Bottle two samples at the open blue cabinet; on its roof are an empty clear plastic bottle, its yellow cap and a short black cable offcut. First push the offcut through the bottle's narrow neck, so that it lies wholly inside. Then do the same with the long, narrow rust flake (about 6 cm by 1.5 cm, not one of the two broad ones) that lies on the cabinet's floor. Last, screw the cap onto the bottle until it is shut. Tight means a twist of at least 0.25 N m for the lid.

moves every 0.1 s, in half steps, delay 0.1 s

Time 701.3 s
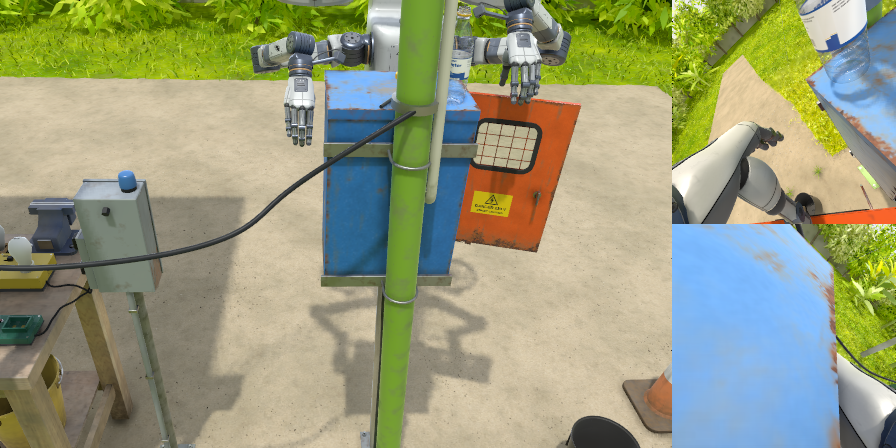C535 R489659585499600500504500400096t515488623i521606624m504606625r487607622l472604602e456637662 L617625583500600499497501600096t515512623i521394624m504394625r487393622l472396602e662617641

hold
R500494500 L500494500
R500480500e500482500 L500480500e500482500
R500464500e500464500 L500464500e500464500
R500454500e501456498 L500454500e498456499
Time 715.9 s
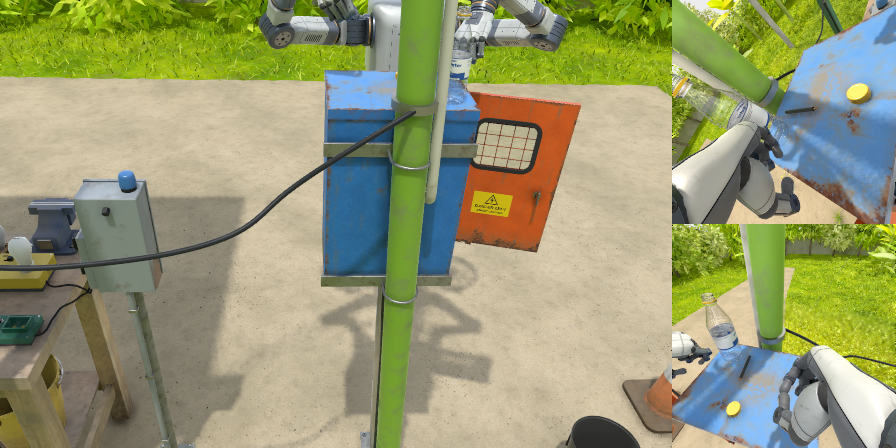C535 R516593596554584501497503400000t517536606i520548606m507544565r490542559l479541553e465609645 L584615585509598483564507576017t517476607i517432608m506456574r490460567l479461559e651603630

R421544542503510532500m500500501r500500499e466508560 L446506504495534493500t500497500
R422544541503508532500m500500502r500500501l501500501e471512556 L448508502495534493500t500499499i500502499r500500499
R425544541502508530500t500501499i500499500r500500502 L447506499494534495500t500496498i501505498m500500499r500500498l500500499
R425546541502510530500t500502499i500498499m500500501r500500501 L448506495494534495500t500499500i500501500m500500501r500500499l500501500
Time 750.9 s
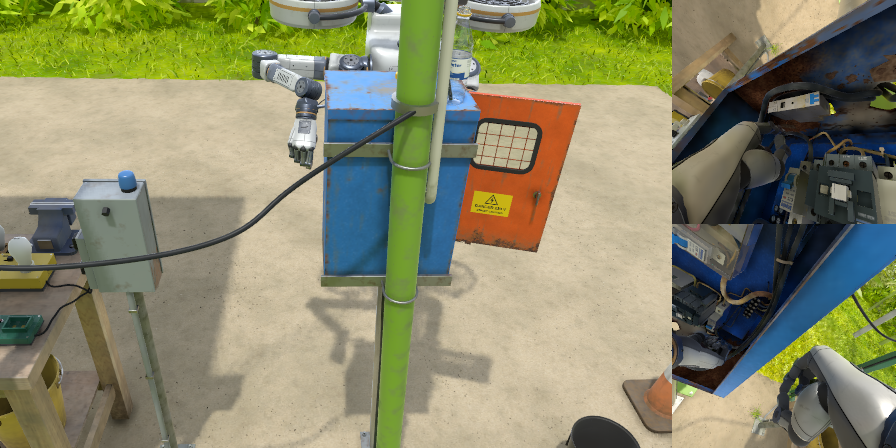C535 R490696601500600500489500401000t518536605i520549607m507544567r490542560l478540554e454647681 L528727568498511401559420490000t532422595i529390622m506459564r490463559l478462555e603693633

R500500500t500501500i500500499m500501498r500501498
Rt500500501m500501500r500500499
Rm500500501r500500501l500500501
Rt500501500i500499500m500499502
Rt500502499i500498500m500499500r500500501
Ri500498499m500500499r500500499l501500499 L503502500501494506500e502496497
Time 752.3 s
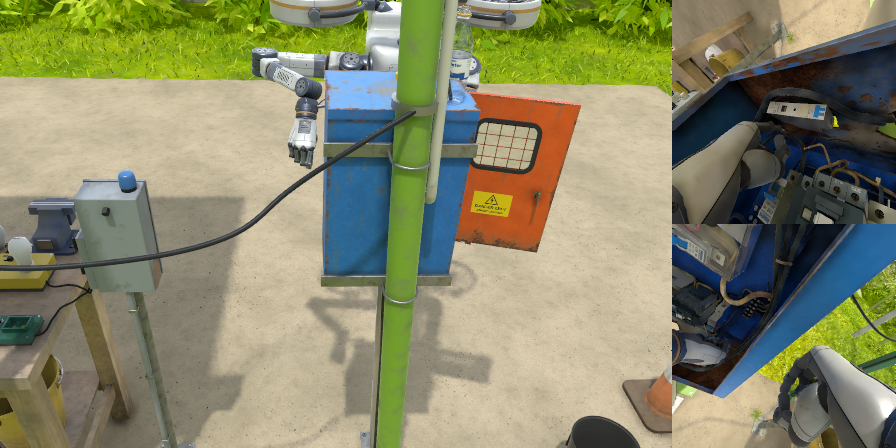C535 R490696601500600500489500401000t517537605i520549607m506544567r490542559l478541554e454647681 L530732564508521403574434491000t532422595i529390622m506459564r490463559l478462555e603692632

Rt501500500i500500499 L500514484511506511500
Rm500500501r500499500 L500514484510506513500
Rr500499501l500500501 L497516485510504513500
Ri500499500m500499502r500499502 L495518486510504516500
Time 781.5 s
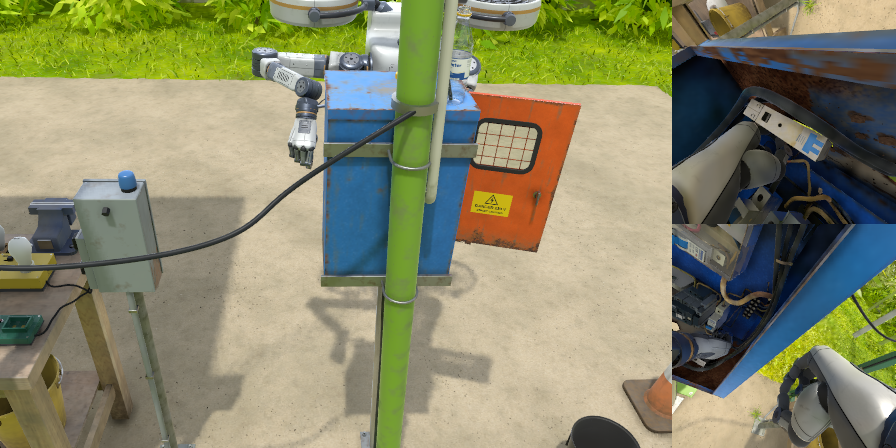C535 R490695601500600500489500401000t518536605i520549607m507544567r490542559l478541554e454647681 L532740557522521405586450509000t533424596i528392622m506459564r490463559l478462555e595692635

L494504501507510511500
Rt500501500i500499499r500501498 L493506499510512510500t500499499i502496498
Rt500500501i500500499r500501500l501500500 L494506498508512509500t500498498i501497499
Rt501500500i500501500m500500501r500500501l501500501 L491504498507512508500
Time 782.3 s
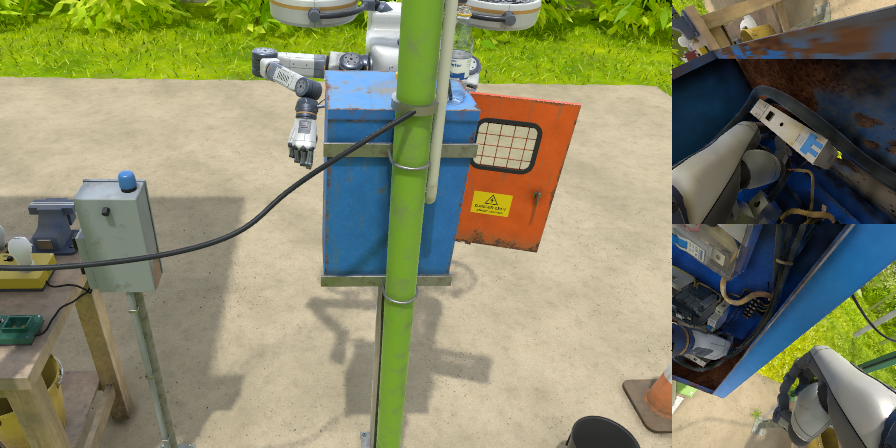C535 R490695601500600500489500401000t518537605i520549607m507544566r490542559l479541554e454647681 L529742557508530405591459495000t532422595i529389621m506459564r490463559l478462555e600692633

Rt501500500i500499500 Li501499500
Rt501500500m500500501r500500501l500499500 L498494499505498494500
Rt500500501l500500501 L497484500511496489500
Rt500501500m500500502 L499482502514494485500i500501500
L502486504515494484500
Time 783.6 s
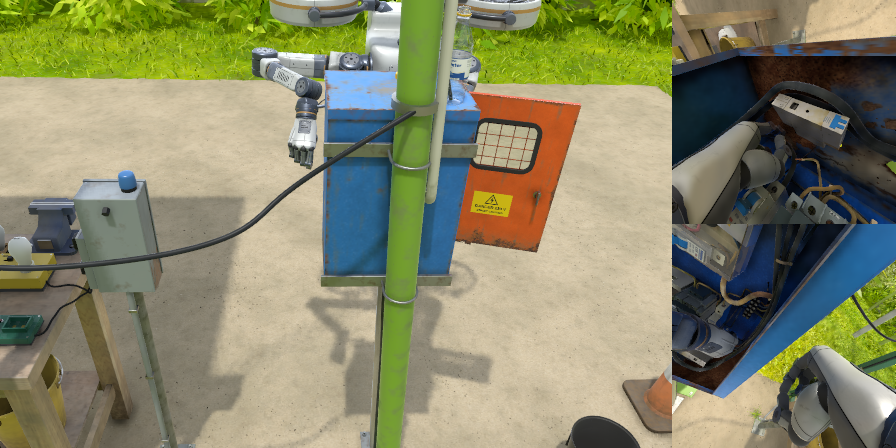C535 R490695601500600500489500401000t518536606i520549607m507544567r490542560l479541554e454647681 L530738559522543413583444493000t532422595i529390622m506459564r490463559l478462555e594683629

L500504500488510503500
Rt500500499i500500499 L500504500485512506500
Rm500500501l501500500 L498506499485510506500
Rr500500501l500500501 L498508496485508509500
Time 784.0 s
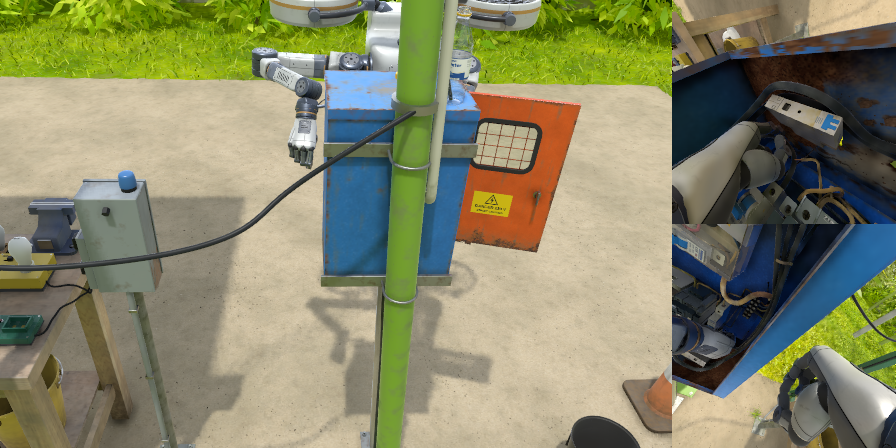C535 R490695601500600500489500401000t518536605i520549606m507544566r490542559l479541553e454647681 L530739558514535407584447493000t532422595i529390622m506459564r490463559l478462555e598686629

Rt500501500i500499500 L498508496486506512500
Rt500502500i500498500r499500500 L499510494488504516500
Rm500500499l500500499 L499510492494500518500
Ri500498499m500501498r500501498 L497510490499496517500
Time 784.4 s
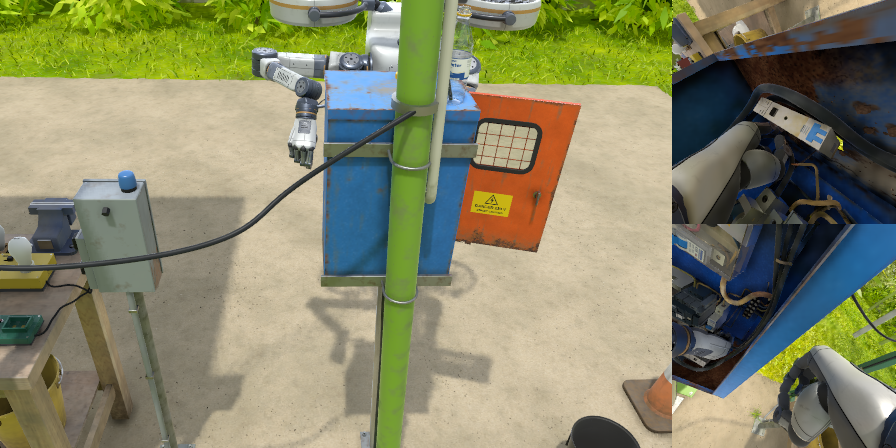C535 R490695601500600500489500401000t517537605i520549607m507544567r490542559l478541554e454647681 L529740557508528404590456494000t532422595i529390622m506459564r490463559l478462555e600691632

Rt501500500i500500499r500500499 L495508493503490515500
Rm500500501r500500501l501500500 L497506495505486514500
Rl501500501 L500504497506486512500
Rt500501500i500499500m500499502 L501506498506486512500
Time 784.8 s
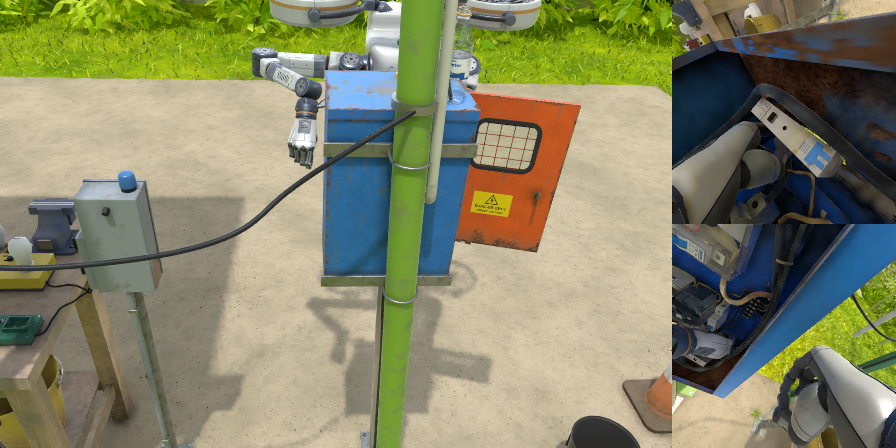C535 R490695601500600500489500401000t518536606i520549606m507544566r490542559l479541553e454647681 L529742556513532406594466501000t532422594i529390621m506459564r490463559l478462555e597693635

Rt500502499i501498499m499500500 L503506500505486514500
Rm500500499r500500499l500500499 L503506500502486514500e492504504
Rt500501499i500499499m500501498r500500498 L502506501502486514500i499501500
Rt500499500i499500500m500500499r500500499 L503506500499486514500e492506507
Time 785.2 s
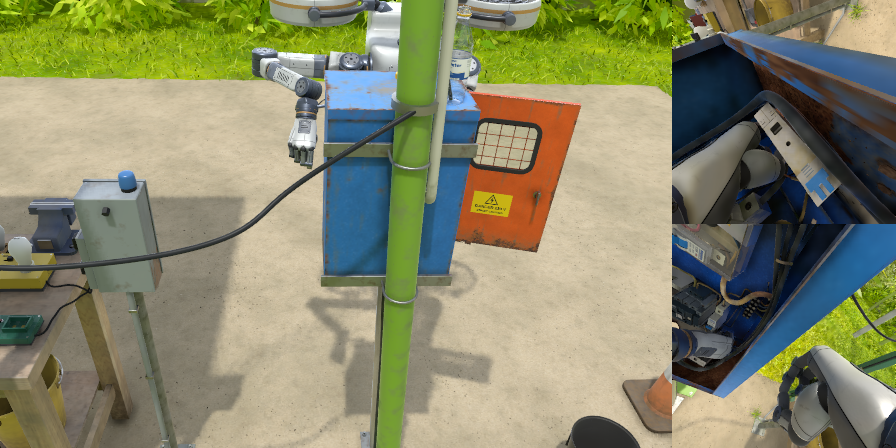C535 R490696601500600500489500401000t518537605i520549606m507544566r490542559l478541553e454647681 L529744556518536409597476510000t533422594i529390621m506459564r490463559l478462555e595694636

Rm500500501r500500501l500500501 L503508500493488515500
L503508500493492509500
Rt500502499i500498499 L503504500496496502500
Rm500500499r500500499l501500500 L501498498499500494500e498490493
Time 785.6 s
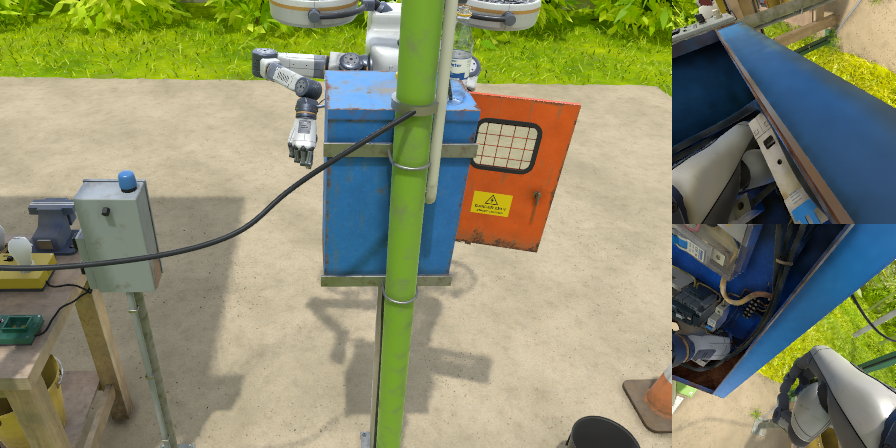C535 R490695601500600500489500401000t518536605i520549607m507544567r490542560l478541554e454647681 L530745556522534408597483517000t533422594i529390621m506459564r490463559l478462555e594696638

Rl501500499 L501496498504504488500
Rt500501500i500499500r500501498 L501492498505508487500
Rt500500501i500500501r500500499 L501492498502510484500
Ri500500501m500500501r500500501l500500501 L498492499500512484500
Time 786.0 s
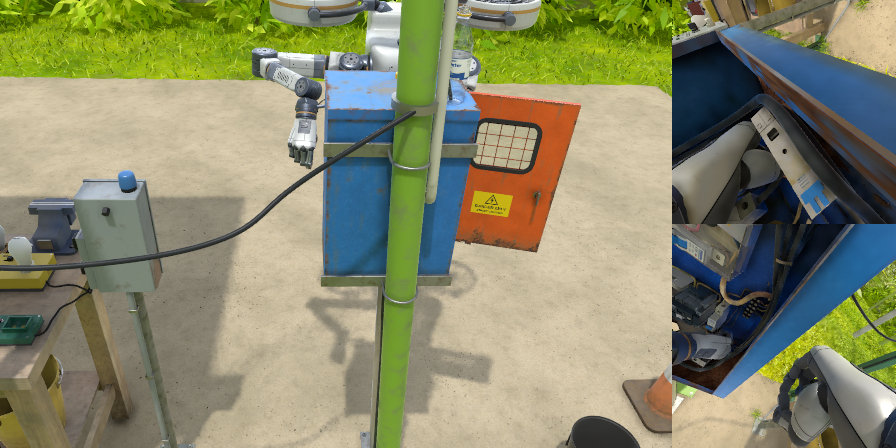C535 R490696601500600500489500401000t518536606i520549607m507544565r490542558l479541553e454647681 L530744556520533408595471510000t533422594i529390621m506459564r490463559l478462555e595693636

Rt500501499i500499499m500500502 L498492499500514484500
Rt500502499i500498498m500500501 L500494500498514486500
Rm500500499r500500499l500500499 L502494501495514486500
Rt500501500i500499500 L502494501497512488500
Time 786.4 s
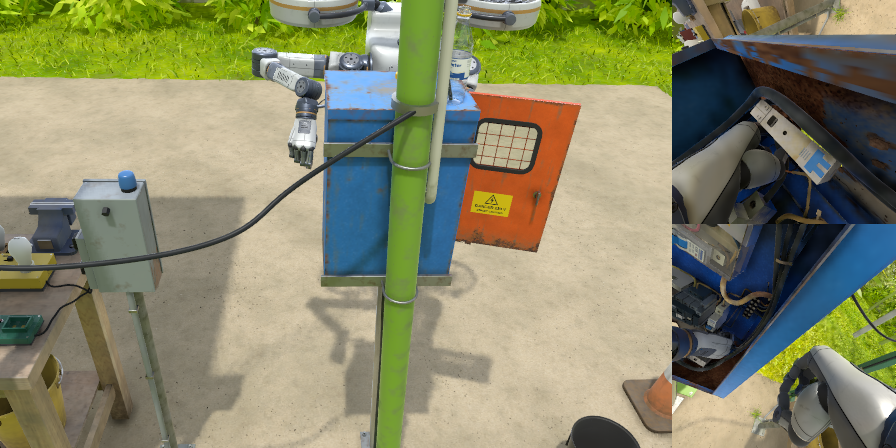C535 R490696601500600500489500401000t518536605i520549606m507544566r490542560l478540554e454647681 L529742556514530406592462502000t533422594i529390621m506459564r490463559l478462555e597691633

Rt501500500i500499500m499500500r500500499 L502496504500508490500
Rt501500500i500500499m500500501r500500501l501500501 L502496504503502490500
Rt500501500i500500499m500500502 L502494504504500488500
Rt500501500 L502494504507498488500
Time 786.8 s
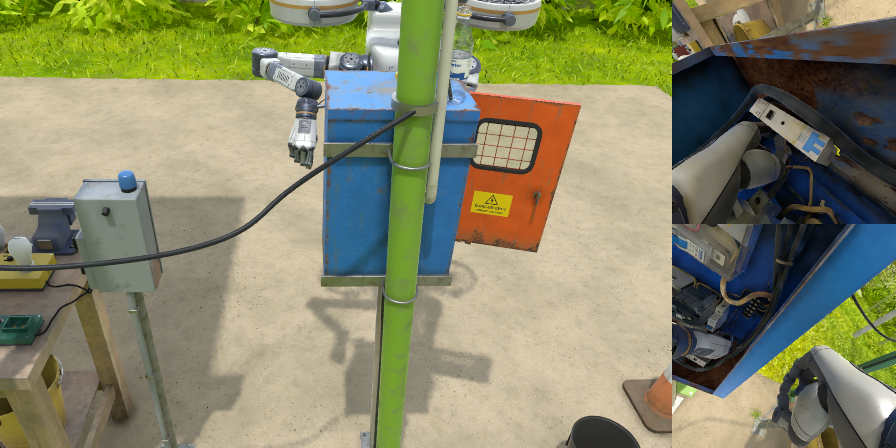C535 R490695601500600500489500401000t518536606i520549606m507544567r490542559l479540554e454647681 L530741557514530406589454498000t533422594i528390621m506459564r490463559l478462555e598689631

Rt500502499i500498499 L503494505507496488500
Rm500500499r500500499l500500499 L502494504506494489500e490496500
Rm500501498r500500498 L503496502507494491500
Rt500499500i500499500r500500499 L502494501509496492500
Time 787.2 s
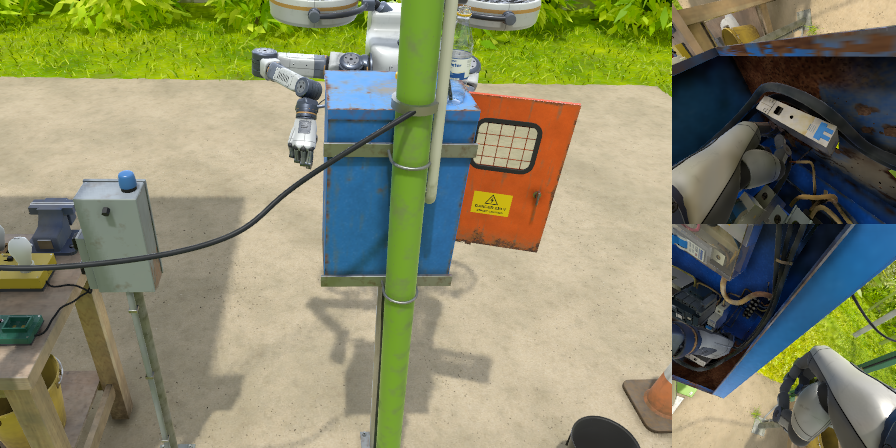C535 R490696601500600500489500401000t518537605i520549606m507544566r490542559l479540553e454647681 L531740558520534408585447499000t533422594i528391621m506459564r490463559l478462555e596687630

Rt500499500m500500501 L498488499511498493500
Rt499500500r500500501l500500501 L494490501509500495500
Rt500501500 L496492502509500495500
Rt500503499i500498499 L498494503
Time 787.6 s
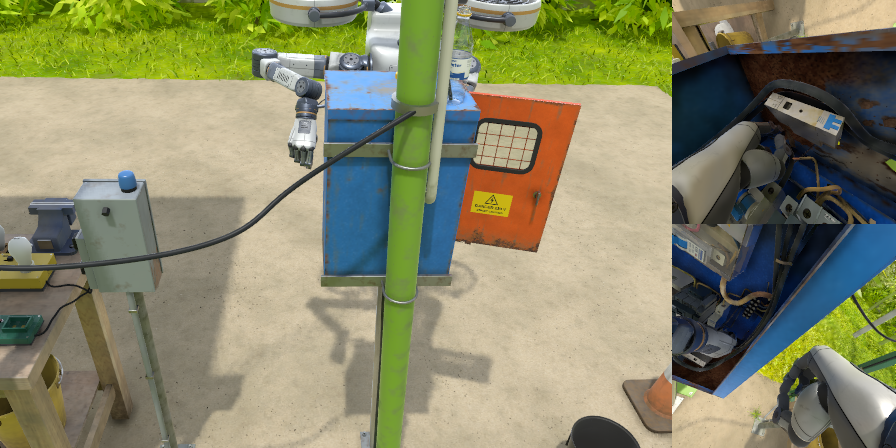C535 R490695601500600500489500401000t517536606i520549607m507544567r490542559l478540554e454647681 L530738558522540411582443495000t533422594i529391621m506459564r490463559l478462555e594684629

Rm500500499r500500499l500500499 L499496502503500500500
Rm500501498 Li500499500
Rt501500500i500500499m500500499
Ri500500499r499500500l501500501
Ri500501500m500499502r500500501 L500502500492504501500
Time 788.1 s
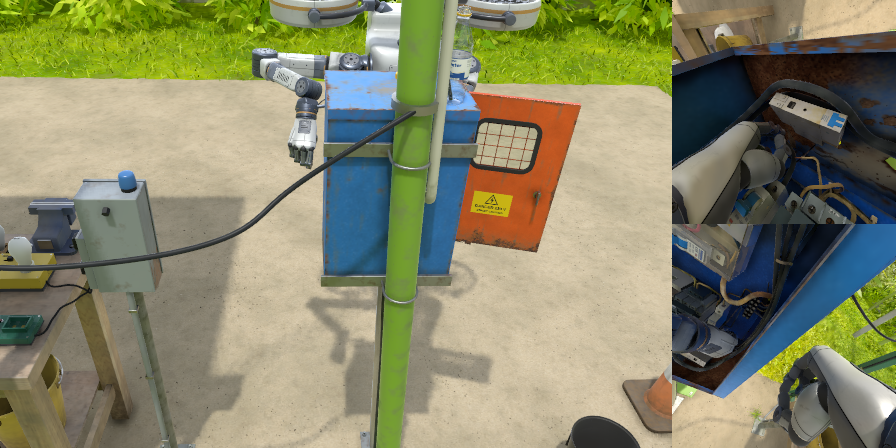C535 R490695601500600500489500401000t518536605i520549606m507544566r490542559l478540553e454647681 L530738558522540411582443494000t533422594i529389621m506459564r490463559l478462555e594684629

Ri500499500 L502504501482506501500i500501500
Rt500502499i500498499r500500501 L506506502478502503500
Rm500501499r500500499l500500499 L508506503478496506500
Rm500501498l500501499 L507506501479490507500
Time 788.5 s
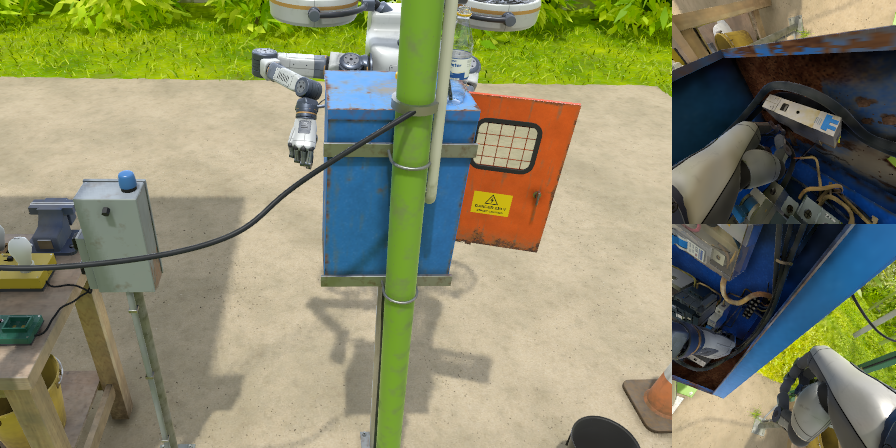C535 R490695601500600500489500401000t518536605i520549606m507543567r490542560l479540554e454647681 L531738558520529406583444500000t533422594i529390621m506459564r490463559l478462555e597688630

Rt499500500i500499500 L504506498481488508500
Rt500500501i500500501m500500501r499500500l500500501 L504508495485488509500
Rt500500501i500500501r500500501 L505508494487490510500
Rt500501499i500499499 L505506494490492510500i499501501
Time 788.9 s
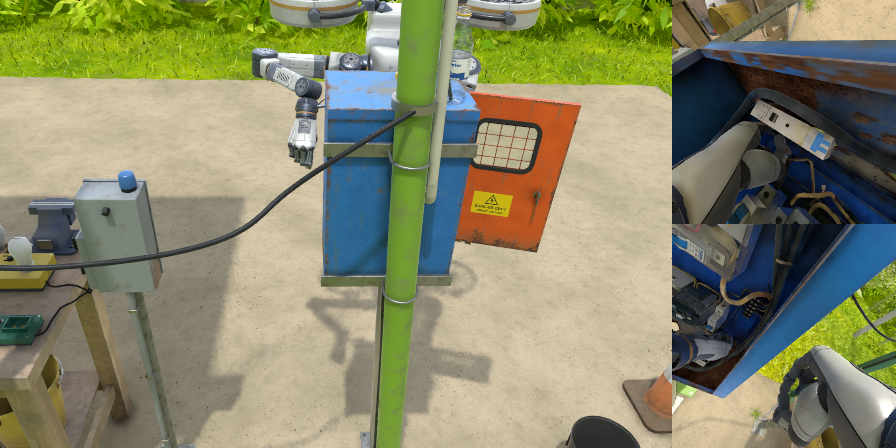C535 R490695601500600500489500401000t517536606i520549607m507544566r490542559l478541554e454647681 L532740558527518405585450514000t533422594i530390621m506459564r490463559l478462555e594691634

Rt500502498i500498498l501500500 L503506492495496509500
Rm500500499r500501499l501500499 L502506494i498502501
Rt500501500i500499500m500500498r500501498 L501506496502500501500
Rt500500501i500500501m500500499r500500499 L501504496
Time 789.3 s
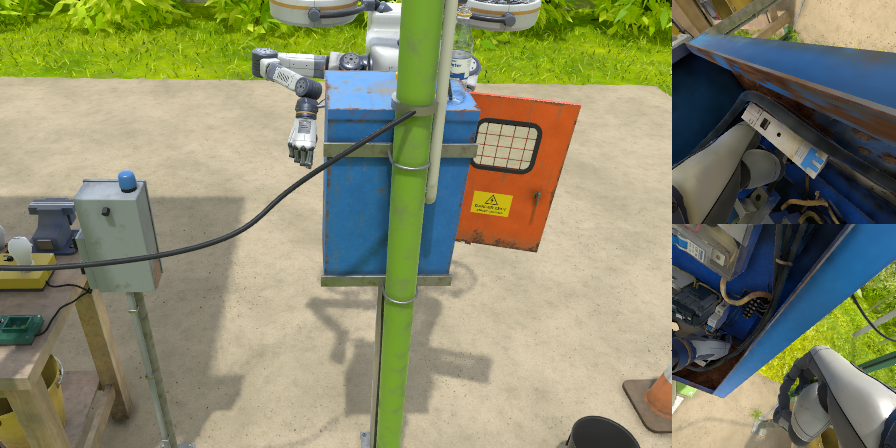C535 R490695601500600500489500401000t517537605i520549606m507544567r490542559l479541554e454647681 L533741557528517405587455518000t533422594i529390621m506459564r490463559l478462555e593692635

Ri500500501m499500501r500499501l500500501
Ri500500499
Rt500502498i500498498
Rm500500499r500501499l500500499
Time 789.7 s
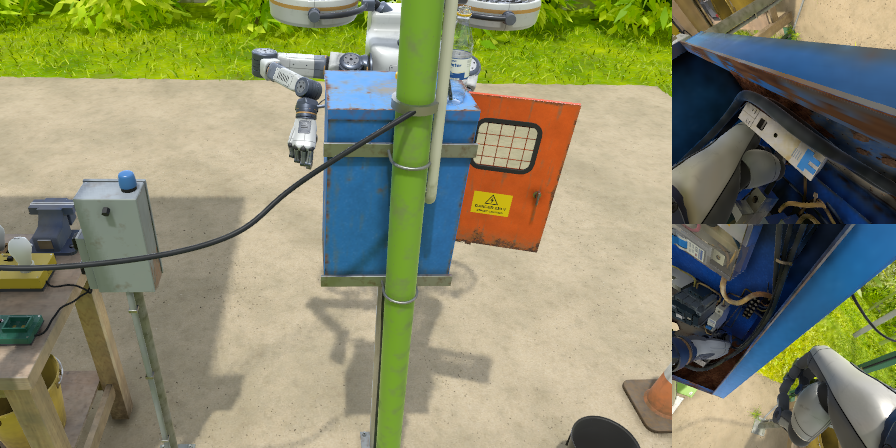C535 R490695601500600500489500401000t517536606i520549607m506544567r490541560l478541554e454647681 L533741556528517406587455517000t533422594i528391622m506459564r490463559l478462555e593692635

L499500502500500503500
Rt500500501i500499500 L496502502502502504500
Ri500500501m500500501l501500500 L495502503503504505500
Ri500500501r500499501l501500501 L493500502503506505500i500499500
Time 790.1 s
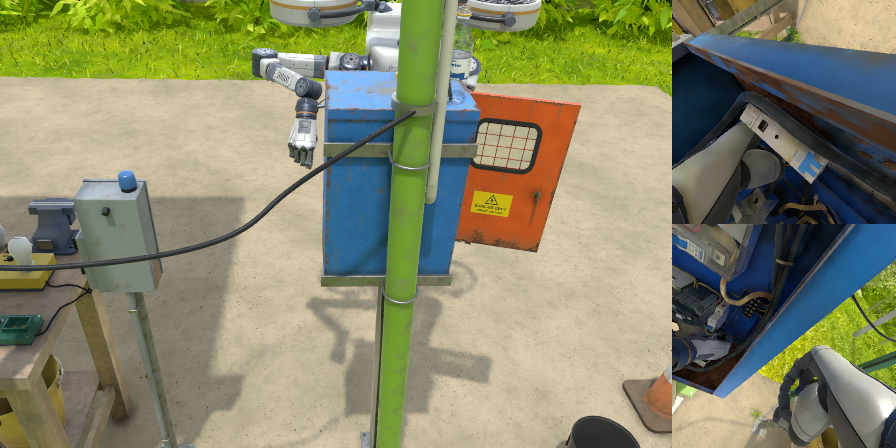C535 R490695601500600500489500401000t517536606i520549607m506544566r490542559l478541553e454647681 L532742557526519405589457515000t533422594i528391622m506459564r490463559l478462555e594692635

Rt500501499i500499499m500500502 L496502499505508507500
Rt500502498i500498498m501500500 L494502498508508506500
Rm500500499r499501499l500500499 L495502496509510505500
Rt500501499i500499499m500500498r499501498 L495500496509510507500
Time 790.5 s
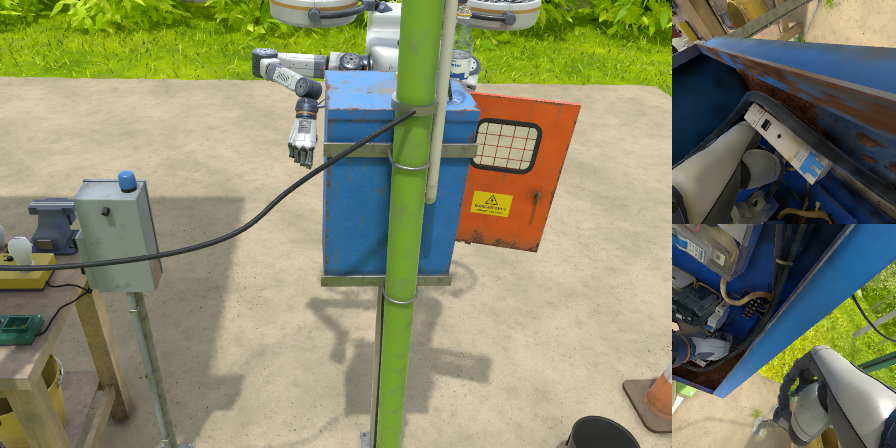C535 R490695601500600500489500401000t517537605i520549606m507544567r490541559l479540554e454647681 L531742556519525405591460507000t533422594i528390622m506459564r490463559l478462555e596692634

Rt501500500i500500501m499500500r500500499 L494502498509508507500i501499499
Ri500500501m500500501r500500501l500500501 L492502497508508506500
Ri500500499 L495500496505506504500
Rt500502499i500498498r500500501
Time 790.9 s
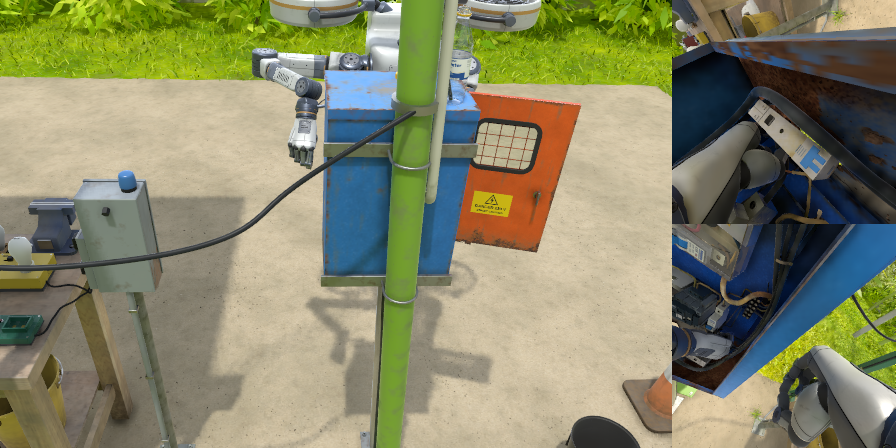C535 R490695601500600500489500401000t518536605i520549607m507544567r490542559l478540554e454647681 L529742556512531406593464500000t533422594i529390621m506459564r490463559l478462555e598691632

Rm500500499r500500499l500500499
hold
Rt500500501i500500501
Rm500500501r500500501l501500501 L500494500502500497500i500501500
L499488502507500491500
Rt500502499i500498499 L500486503511498486500
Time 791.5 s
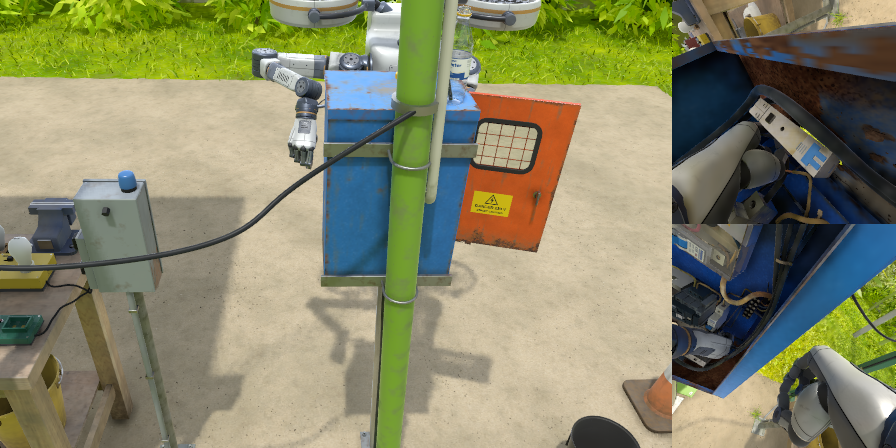C535 R490695601500600500489500401000t518536606i520549607m507544567r490542559l479540554e454647681 L529741556513533407592461499000t533422594i529390621m506459564r490463559l478462555e598689631

Ri500498498m500500499r500500499l500500499 L502486507512498484500i499501501e493484492
L504488508514500483500e494488495
Rt500500499i500500499 L504490508514500483500e491482493
Rm500500501r500500501l500500501 L502490504511498486500
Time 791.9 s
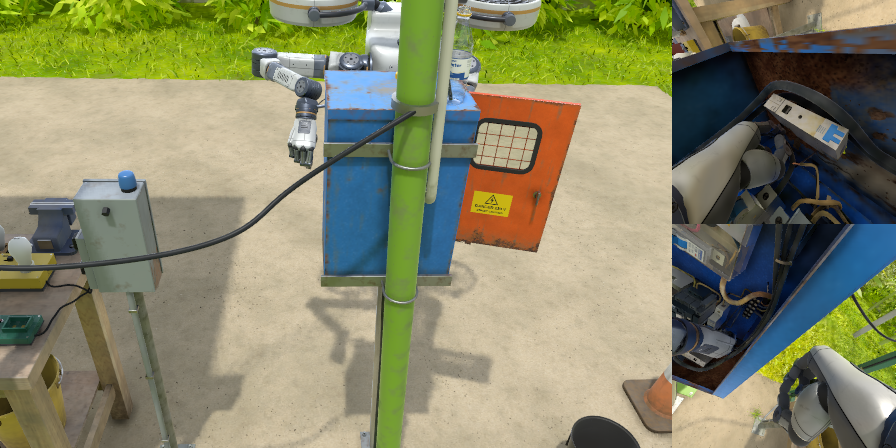C535 R490695601500600500489500401000t518536605i520548606m507544566r490542559l478540553e454647681 L530739558518539410587451496000t533422594i529390621m506459564r490463559l478462555e596685629

L499492504510498487500
Rt500501500i500499500m500500502 L500494503507500491500
Rt500502499i500498499m499500500l501500500
Rm500500499r500500499l501500499
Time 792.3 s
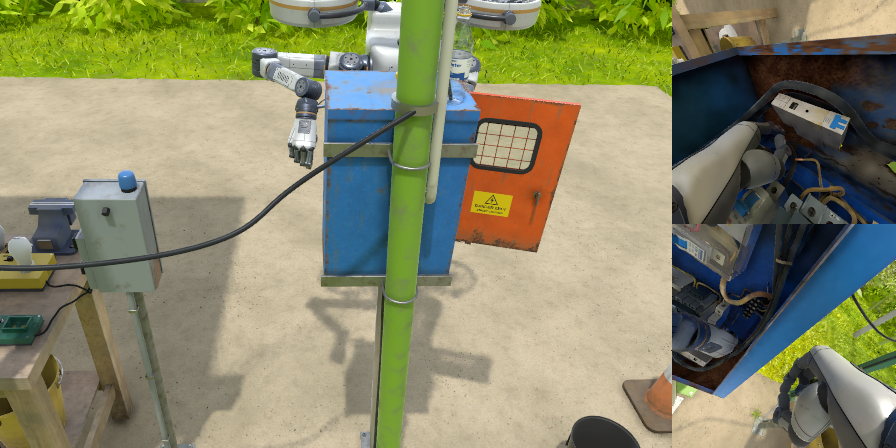C535 R490696601500600500489500401000t517536605i520549607m507544567r490542560l478540554e454647681 L530738558522543412582444493000t533422594i529390622m506459564r490463559l478462555e594682628

Rm500501498r500501498
Rt500500501i500500501r500500499
Ri500500501m500500501 L503500502491500498500
Rr500499501l500500501 L508502503481502498500
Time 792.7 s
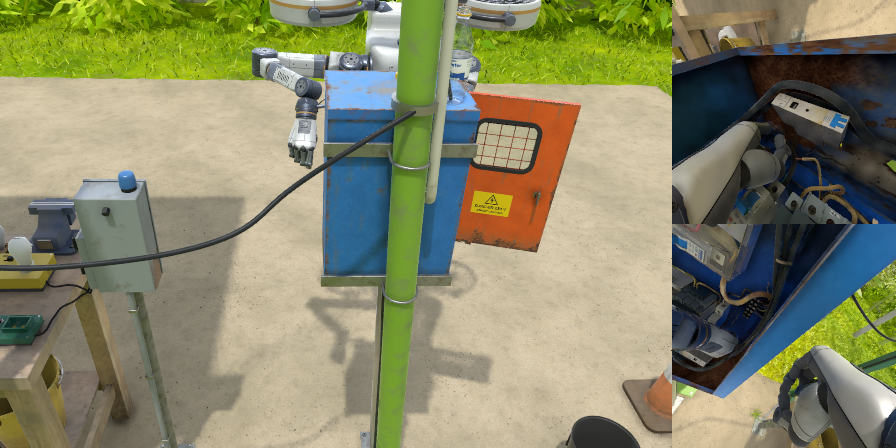C535 R490696601500600500489500401000t517536606i520549607m507545566r490542559l479540553e454647681 L530738559522541411582443494000t533422594i529390621m506459564r490463559l478462555e594683628

Rt500502499i500498498 L509502502481498495500e509524512
Rm500500499r499500500l500501500 L508502499483494492500e495522516
Rt501502499r499501499 L507502498483494492500
Rt501500500i500500501l500500499 L508502496483498492500
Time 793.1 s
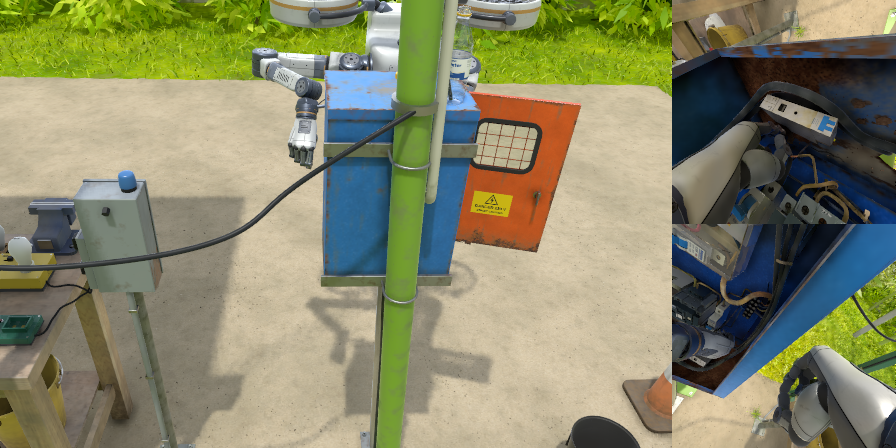C535 R490695601500600500489500401000t517537605i520549606m507544566r490542559l478541553e454647681 L532738558526527407580440504000t533422594i529390621m506459564r490463559l478462555e594687631

Ri500500501m500500501r500500501l500499500 L507502495484498495500
Ri500499500l501499501 L508502493484496498500
Rt500501500i500499499m500500502 L507504495489496501500e495516513
Rt500502499i500498498m499500500r500500499 L505506494493496502500e495516513
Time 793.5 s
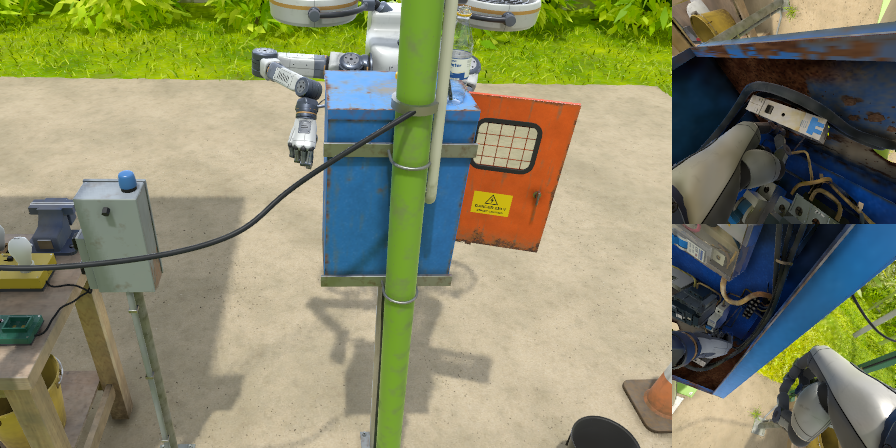C535 R490695601500600500489500401000t518536606i520549607m507544567r490542560l479540554e454647681 L534738558528517405578439513000t533422594i529389621m506459564r490463559l478462555e593689633

Rm500500499l500501499 L506506492498496503500
Rt500501499i500499499m500500498r500501498 L505506491503498502500
Ri500501500m500500499r500500499
Ri500501500m500500501r500500501l500500501 L503502492t500501502
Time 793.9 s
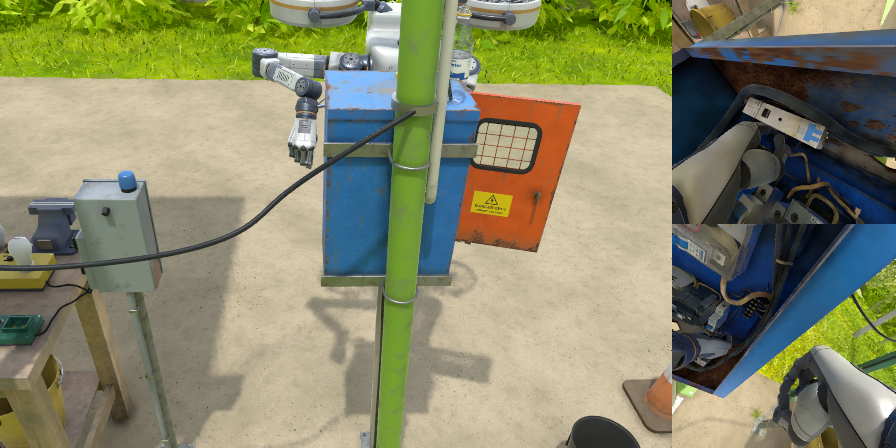C535 R490695601500600500489500401000t518536605i520549607m507544566r490542558l478541553e454647681 L534739557529518406579440513000t533421593i528391622m506459564r490463559l478462555e593690634

Ri500499500m500500502 Lt500502502
Rt500502499i500498499 Li501499499
Rm500500499r500500499l501500500 Lt500502503
Rl501500499 L502502494502500501500
Rt500500501i500499500 L501502496503500502500t499502503
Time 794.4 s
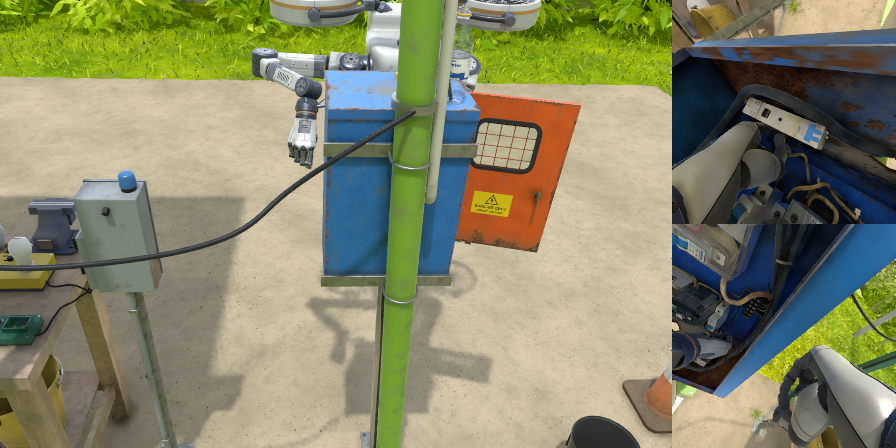C535 R490695601500600500489500401000t518537605i520549606m507544566r490542559l478541554e454647681 L534739557529518406579440513000t533421593i529391621m506459564r490463559l478462555e593690634

Rm500500501r500500501 L500502497505500504500t499502503
Rl500500501 L500500497506500505500i501499500
Rt500501499m500500502l500499501 L498500499508500506500t499502502
Rt500502499i500498499m499500500r500500499 L497500500508500506500
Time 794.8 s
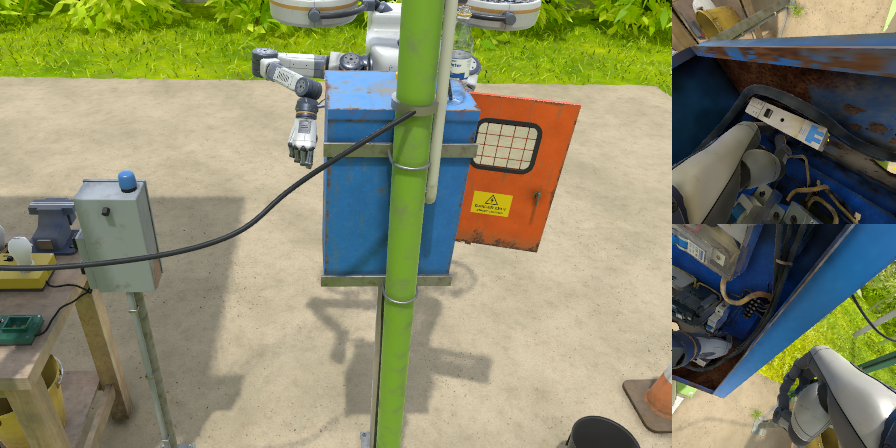C535 R490695601500600500489500401000t518536606i520549607m507544567r490542560l478541554e454647681 L533740558528524407582443510000t533422595i528392622m506459564r490463559l478462555e594690633

Rm500500499l500500499 L494500501506500505500i501497499
Rt500501499i500499499m500501498r500500498 L494502501506500505500t500501500
Rt501500500m500500499r500500499 L493502502508500506500
Rm500500501r500500501l501500501 L496502502506502505500t500499499
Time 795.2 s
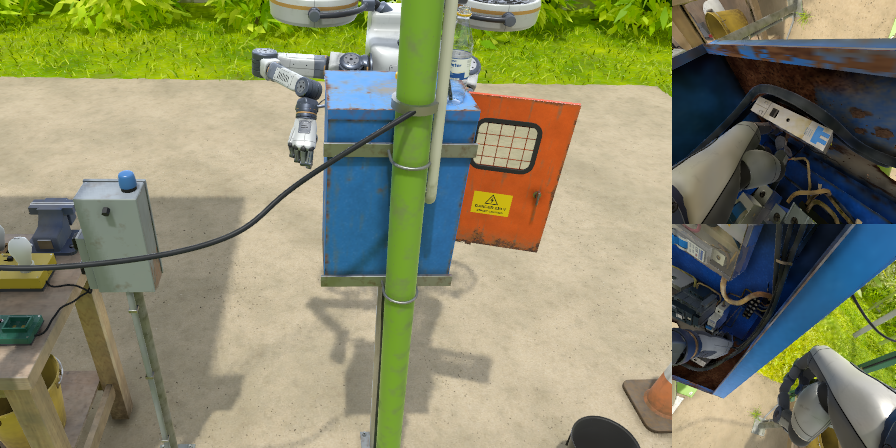C535 R490695601500600500489500401000t517536605i520549607m507544566r490542558l478541553e454647681 L533740558527528408583445508000t532424596i529391622m506459564r490463559l478462555e594690633

L496502502505502504500t500498499i500497499
Rm500500502
Rt500501500r500500501 Lt500499499
Rt500502499i500498499
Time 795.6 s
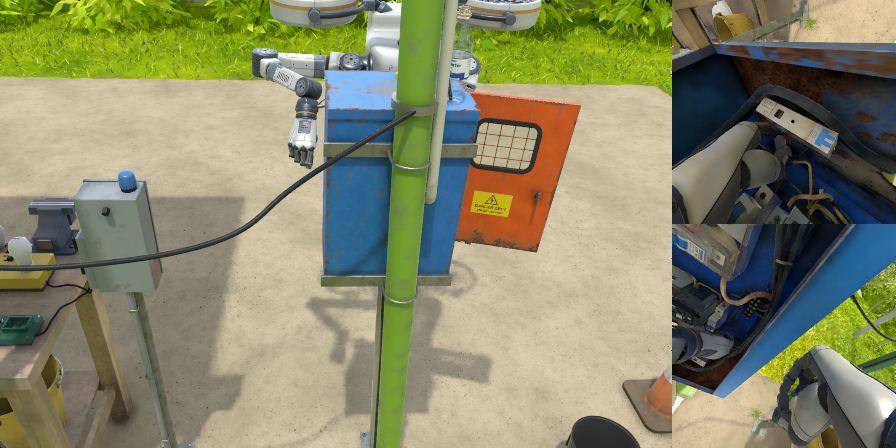C535 R490695601500600500489500401000t518536606i520549607m507544567r490542560l479540554e454647681 L532740558526532409585447506000t532422595i528390621m506459564r490463559l478462555e594690633

Rm500500499r500500499l500500499 L500500500
Rt500501499i500499499m500500498r500500498 L502498501496500499500i501498499
Ri500500499m500500499r500500499 L500494503488502499500i501498499
Ri500500499m500500501l500500501 L502496501484500500500i500501500
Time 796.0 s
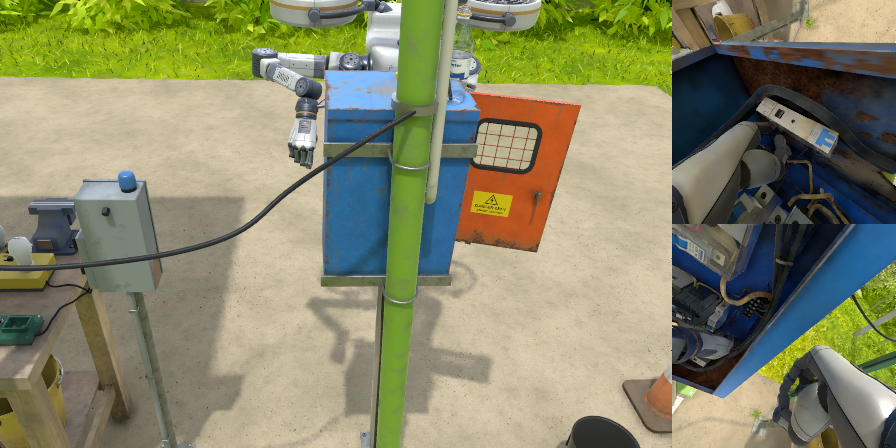C535 R490696601500600500489500401000t518536605i520549606m507544566r490542559l478540553e454647681 L532740558526529408585447507000t532422595i529389621m506459564r490463559l478462555e595691633

Ri500500501r500500501 L502502497482496504500
Rt500500501i500499500 L504506495482494506500
Rt500502499i500498499 L502506494484496508500i500501501
Rt500502499m500500499r500500499l501500499 L502506494491496508500
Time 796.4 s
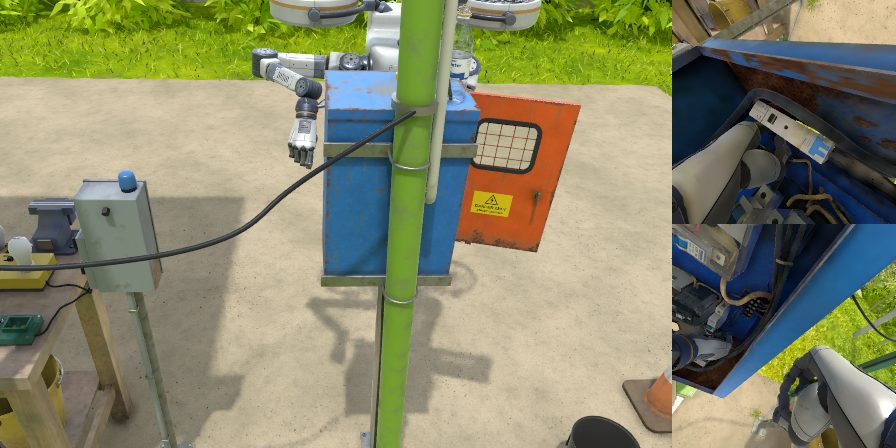C535 R490695601500600500489500401000t518536605i520549607m507544567r490542560l478540554e454647681 L533740558527518406586451515000t532422595i529389621m506459564r490463559l478462555e594693636

Rt500502499m500500498 L502506494497496508500
Rt500500501i500499500 L501504496501498506500i499502501
Rm499500500 L501504496
Rm500500501r500500501l500500501 L502504497
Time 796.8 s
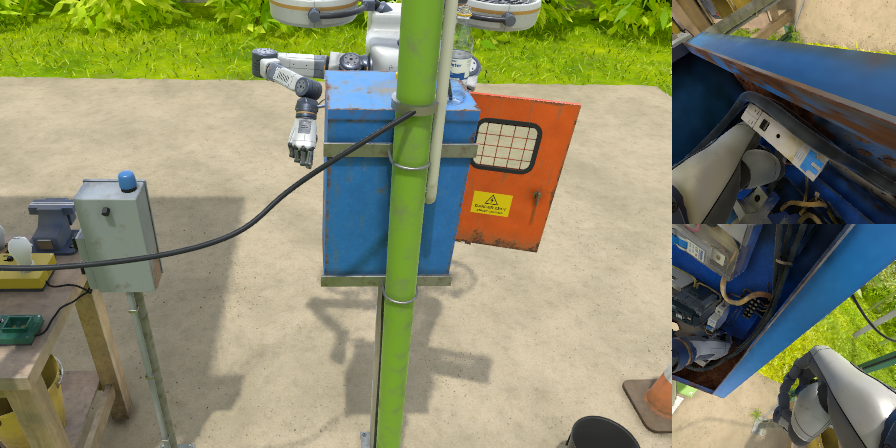C535 R490695601500600500489500401000t518536606i520549607m507544566r490542559l479540553e454647681 L533741557528518406588456518000t532422595i529390622m506459564r490463559l478462555e593694636

Rt500501499m500500502
Rt500502499i500498499m500500501 L501502498
Rm500500499r499500499l500501499
Rt500501500i500500499m500501498r499501498
Rt500500499m500500499r500500499l500500499 L500502500503500500500i500500499
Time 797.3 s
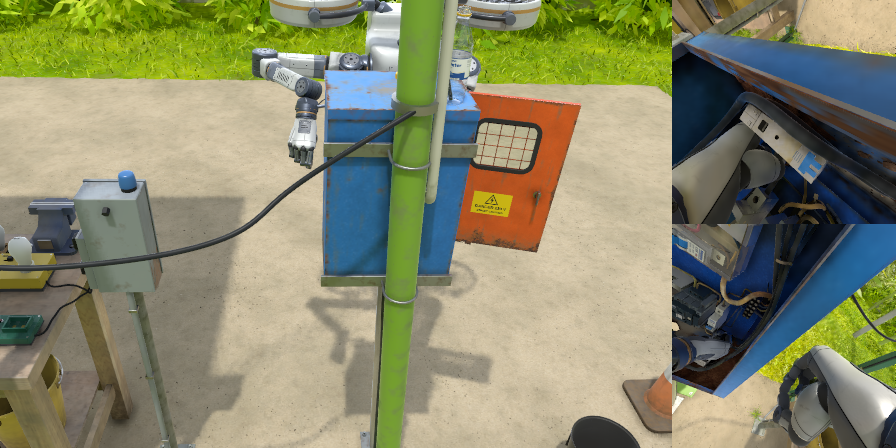C535 R490695601500600500489500401000t518536606i520549607m507544566r490542559l478541553e454647681 L533741557528518406588456518000t532422595i528391622m506459564r490463559l478462555e593694637

Rm500500501r500500501l501499501 L497500500504502501500
Ri500499500m500500502 L497500500503504502500i501499499
Rt500502499i500498499m500500501l501500500 L496500502503504502500i501499500
Rm500500499r500500499l500501499 L495500503505506504500i501500500
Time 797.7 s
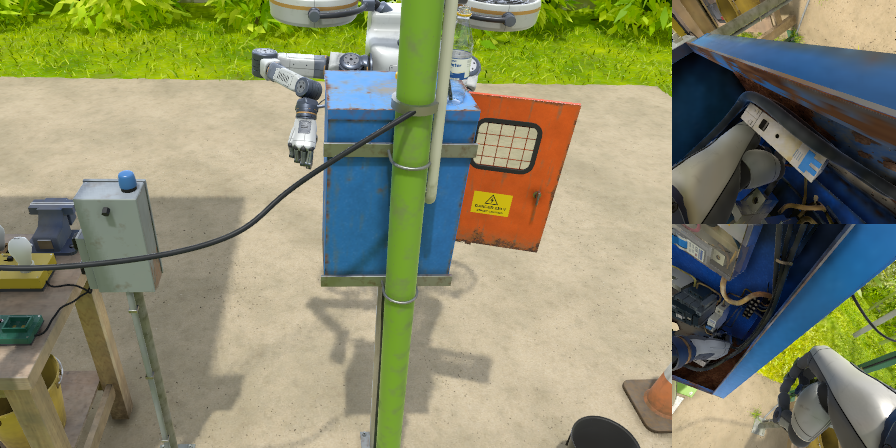C535 R490695601500600500489500401000t517536605i520549606m507544567r490542560l479540554e454647681 L532742557525521405589457514000t532422595i528392622m506459564r490463559l478462555e594694636

Rm500500498r500501498 L494500501505508504500i501499500
Rt500500501i500499500m500500499r500500499 L498500499503506502500i501498499
Ri500500501m500500501
Ri500500501r500499501l501499501
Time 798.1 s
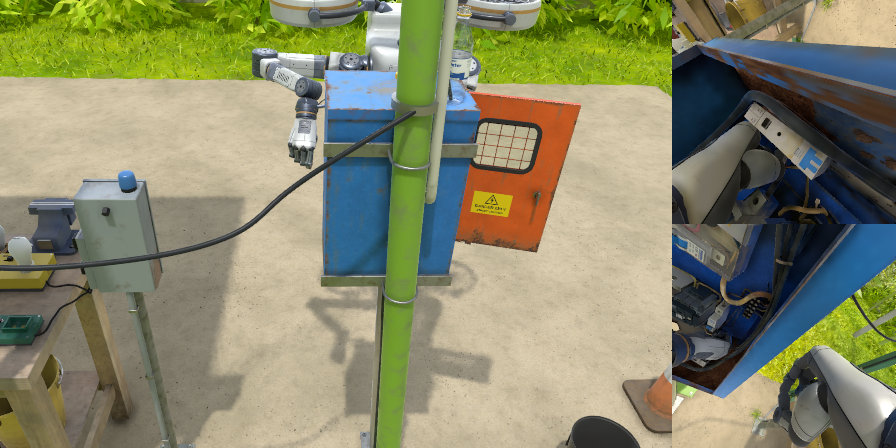C535 R490695601500600500489500401000t517536606i520549607m507544566r490542559l478541553e454647681 L531742557521523405590458510000t532422595i529391621m506459564r490463559l478462555e596694635

Rt500501499i500499499m500500502r500500502
Rt501502499i501498498m499500500r500500501 Li500499500
Rm500500499r500501499l500501499 L497502500502498501500
Rt500501500i500499500m500500498r500501498 L493502502
